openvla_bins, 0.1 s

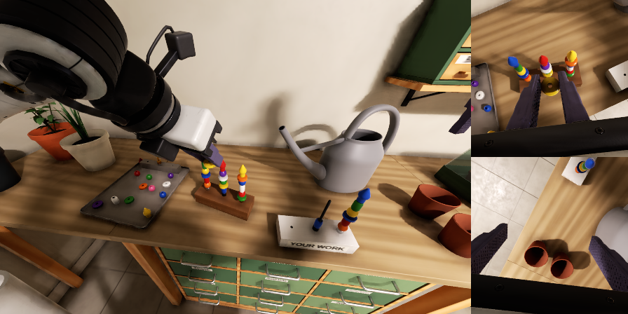R 418 -15 224, 0 82 57, -24 -56 80, 128. L -56 3 347, 24 32 91, 91 24 -33, 27. Base. Head 6 35. Camera 443, 0 -82 -57

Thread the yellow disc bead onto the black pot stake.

128 128 128 128 128 128 255 148 133 125 128 134 132 1 128 128 128 128 128
